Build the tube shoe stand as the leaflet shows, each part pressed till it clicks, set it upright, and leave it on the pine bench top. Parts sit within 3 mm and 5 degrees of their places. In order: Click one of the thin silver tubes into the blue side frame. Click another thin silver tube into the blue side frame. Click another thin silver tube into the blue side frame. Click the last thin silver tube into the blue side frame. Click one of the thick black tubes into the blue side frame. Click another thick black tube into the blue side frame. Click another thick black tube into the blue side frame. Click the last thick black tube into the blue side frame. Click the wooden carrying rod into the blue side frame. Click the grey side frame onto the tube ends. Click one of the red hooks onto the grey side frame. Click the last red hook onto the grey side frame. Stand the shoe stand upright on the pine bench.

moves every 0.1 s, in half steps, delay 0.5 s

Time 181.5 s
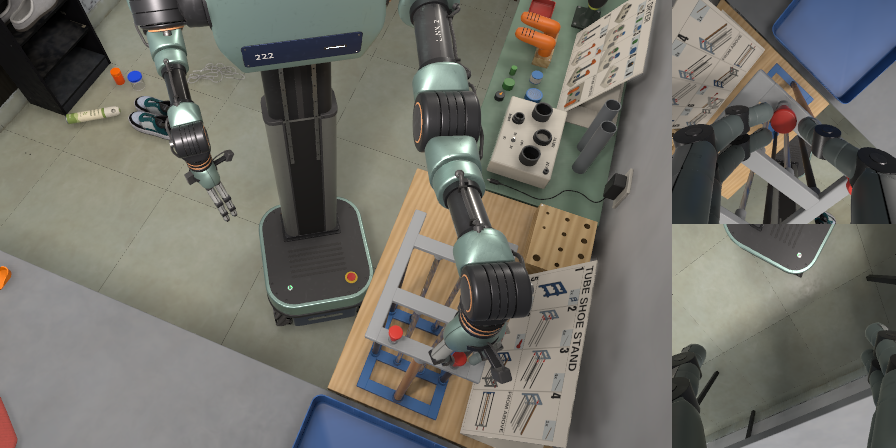C561 R414787429501600500564500423126t500425646i512574647m488574647e393703501 L545706304503600492405500470022t500521645i512482647m488482646e538663387

L501496504500500500500
L499498504
hold
hold
hold
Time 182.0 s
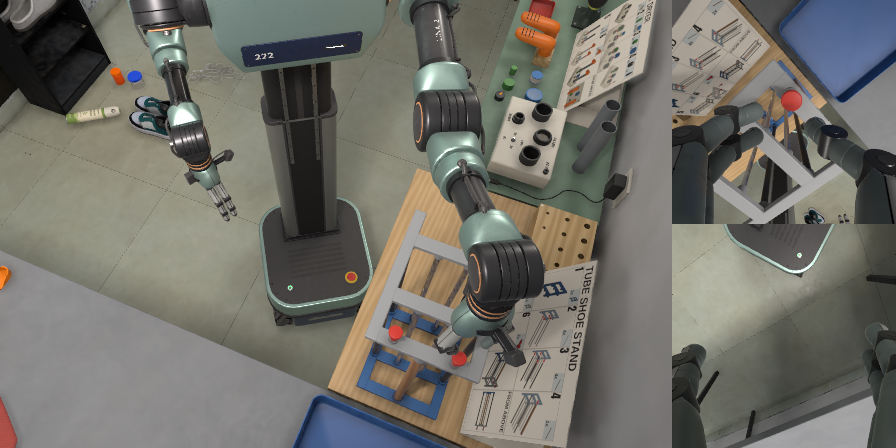C561 R414787429501600500564500423126t500425646i512574647m488574647e393703501 L546698307504600492407500463034t500526646i512475647m488475646e539663387

L503498504
L503498506
hold
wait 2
L501500504 B500497496
B499489485
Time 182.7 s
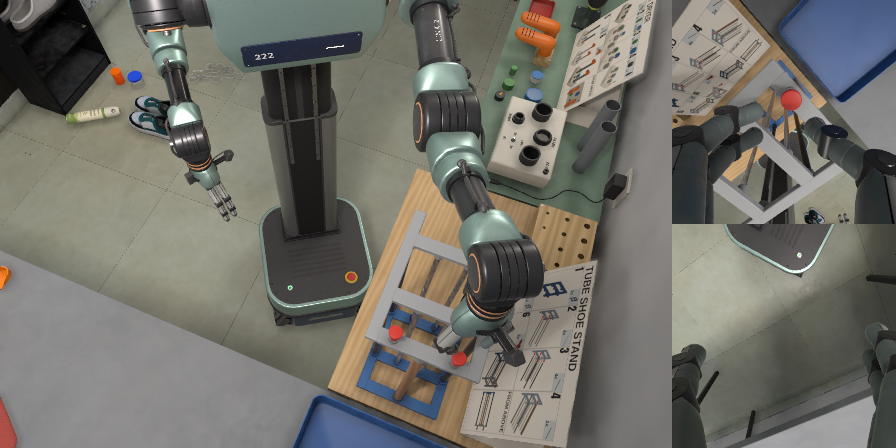C561 R414787429501600500564500423126t500425646i512574647m488574647e393703501 L546698307504600492407500463034t500526646i512475647m488475646e539663387

B497478470
B495468456
B494459444
B493453436
B492450432
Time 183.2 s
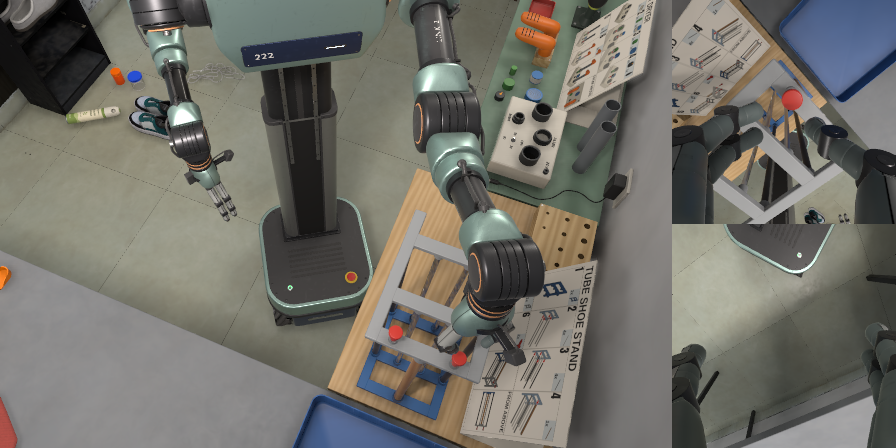C561 R414787429500600500564500423126t500425646i512574647m488574647e393703501 L545698307503600492407500464034t500526646i512475647m488475646e538664387

B491451431
B492454436
B493460443
B495469456
B497479470
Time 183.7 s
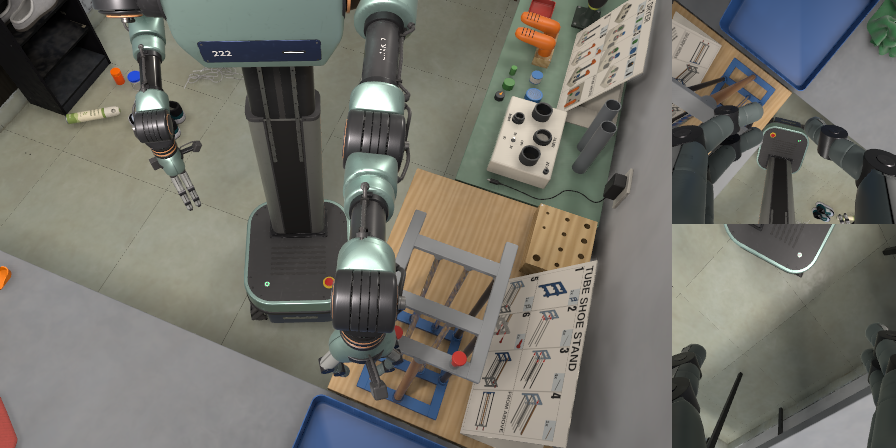C561 R388787440500600500549500413126t500425646i512574647m488574647e380703515 L496698296502600492402500481034t500526646i512475647m488475646e503664377

B499490485
hold
hold
hold
hold
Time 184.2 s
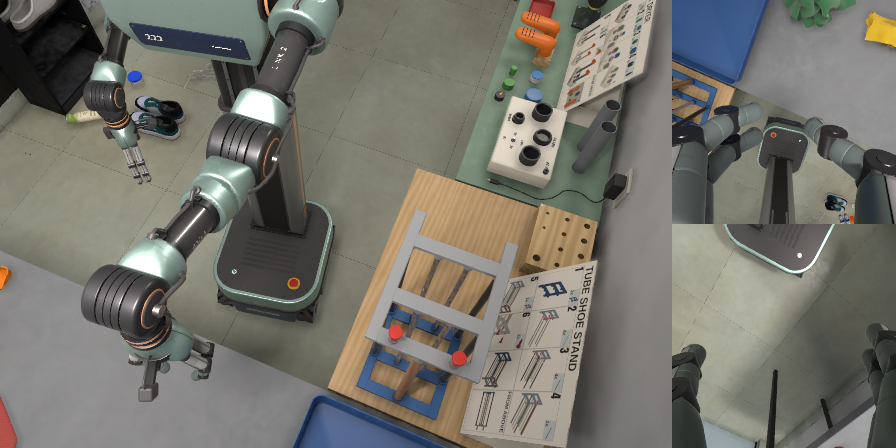C561 R359788461501600500528499404126t500425646i512574647m488574647e369703536 L431697298501600491400501503034t500526646i512475647m488475646e458664374

hold
hold
hold
hold
hold
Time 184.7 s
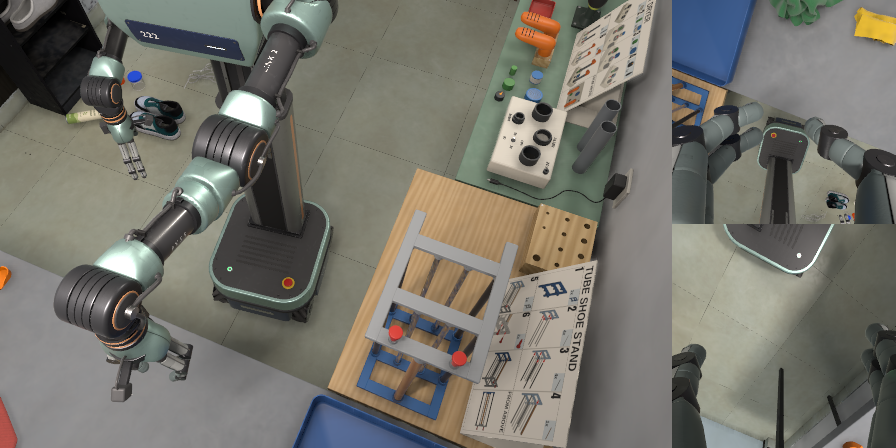C561 R358787463500600500526500403126t500425646i512574647m488574647e368703538 L427698297500600492400500505034t500526646i512475647m488475646e453664374

L509510480492500503500
L510522460483500507500
L515534441475500510500
L523542424470500513500
L530552417466502513500
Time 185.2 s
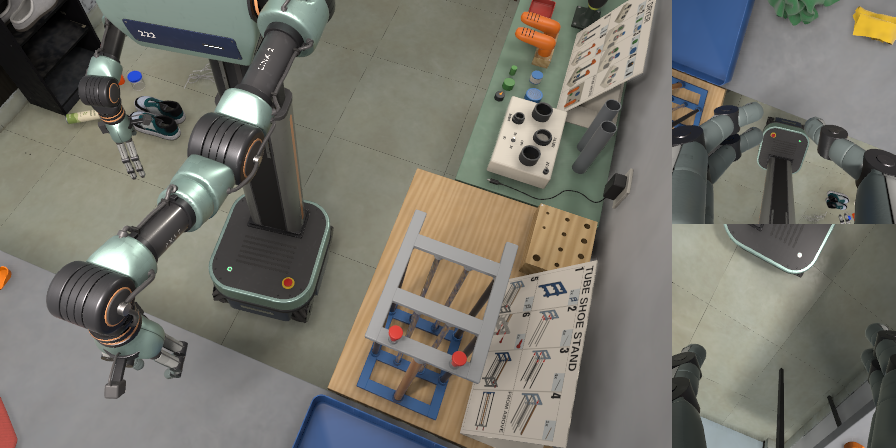C561 R357787464501600500526500403126t500425646i512574647m488574647e368703538 L425698298500600491400501506034t500526646i512475647m488475646e453664374

L536558418464502514500
L543562423464502514500
L548562430464502514500
L555568437462502514500
L561568446461502512500
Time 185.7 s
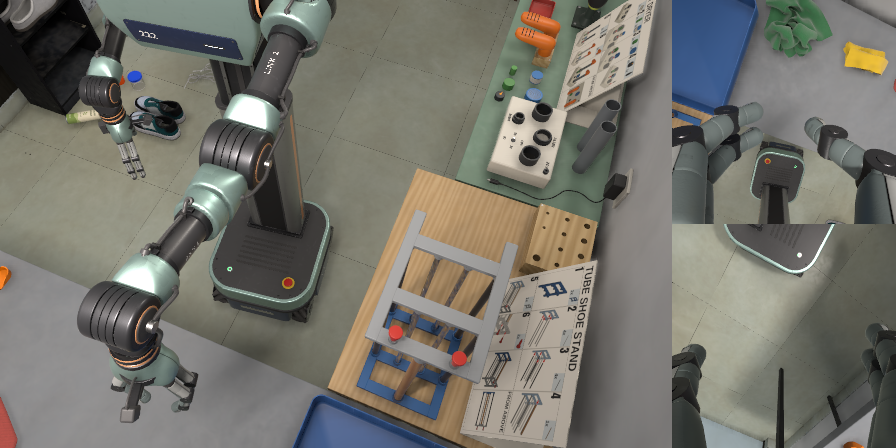C561 R357787463501600500526500403126t500425646i512574647m488574647e368703538 L428705285493597475400495506034t500526646i512475647m488475646e457667373

L568570457461500510500
L576570466459500508500
L582570479458498504500
L584566491460494500500
L584562505463492498500
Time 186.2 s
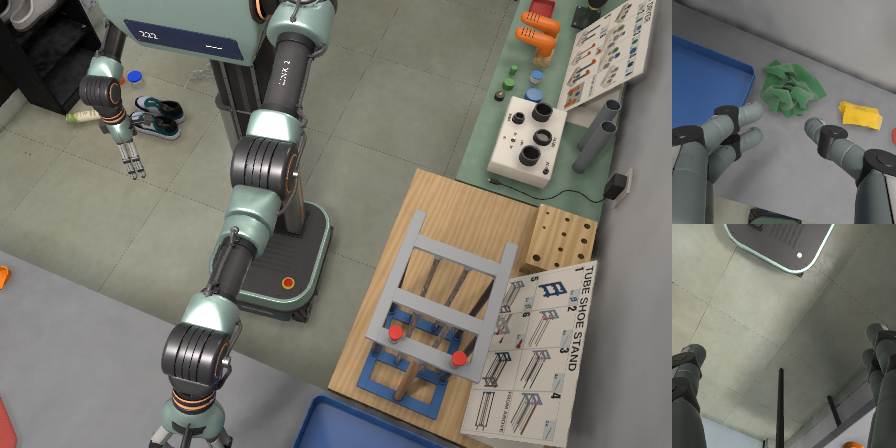C561 R357787463501600500526500403126t500425646i512574647m488574647e368703538 L439722264482582446402485511034t500526646i512475647m488475646e467677373

L581558516465490495500
L566546522469490495500
L552536524474490492500
L536526527481490493500
L531526528483490493500
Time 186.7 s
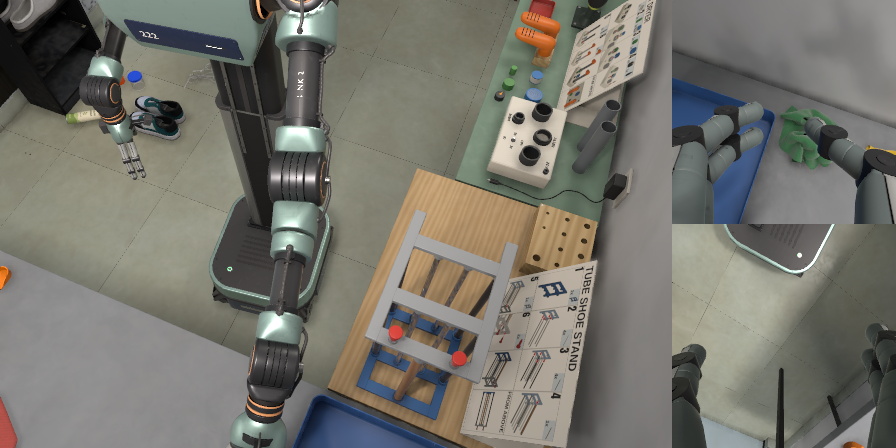C561 R357787463501600500526500403126t500425646i512574647m488574647e368703538 L459740255479557421402485516034t500526646i512475647m488475646e479692379

L523524529483490493500
L515522532483490493500
L510518537485488492500
L502516542487486492500
L487514549487482492500
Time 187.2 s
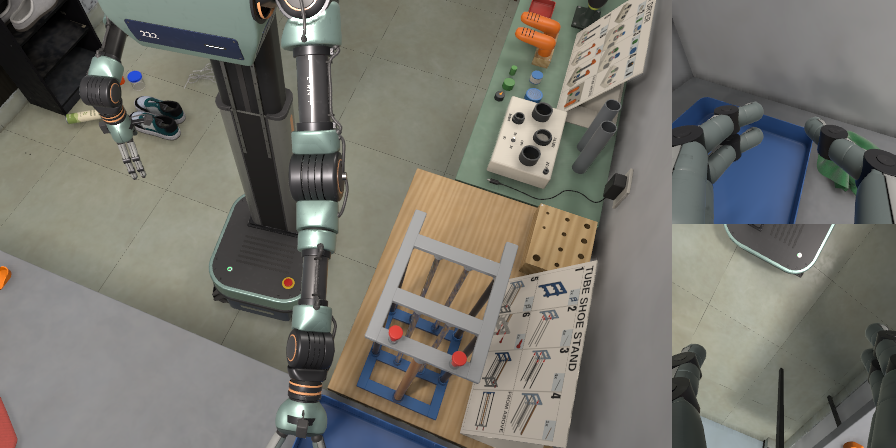C561 R357787463501600500526500403126t500425646i512574647m488574647e368703538 L476752259489536407401494510034t500526646i512475647m488475646e486705389

L470508555485478492500
L455494562485472496500
L453478560488468500500
L470472555490464503500
L499470547490462503500
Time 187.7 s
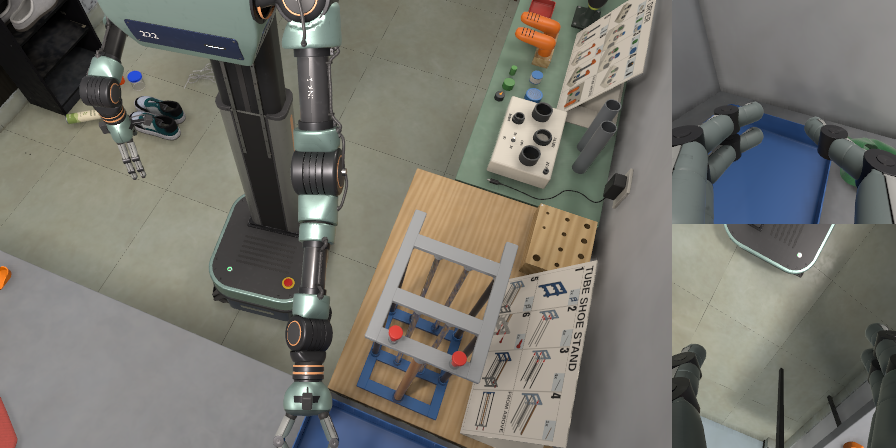C561 R357787463501600500526500403126t500425646i512574647m488574647e368703538 L481759268501522403400502499034t500526646i512475647m488475646e485713397

L529474542492462503500
L551480541494462503500
L571486542496462501500
L582490544496462501500
L588494549496462499500
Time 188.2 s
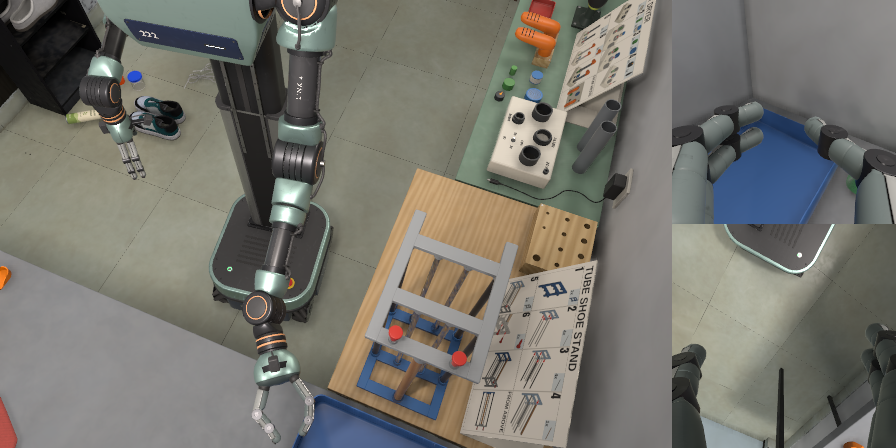C561 R357787463501600500526500403126t500425646i512574647m488574647e368703538 L472756284531511405405502469034t500526646i512475647m488475646e472721412

L593496551497462496500
L593494551497464496500
L593494553497464494500
L587496553497468494500
L580496548495472495500
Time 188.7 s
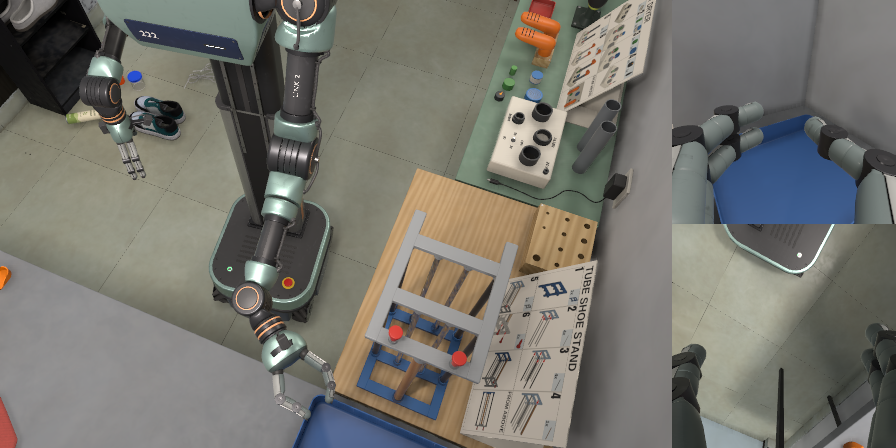C561 R357787463501600500526500403126t500425646i512574647m488574647e368703538 L487752294558508419419499441034t500526646i512475647m488475646e472723415

L563494539497476494500
L543496528497484496500
L521498515498492498500
hold
hold
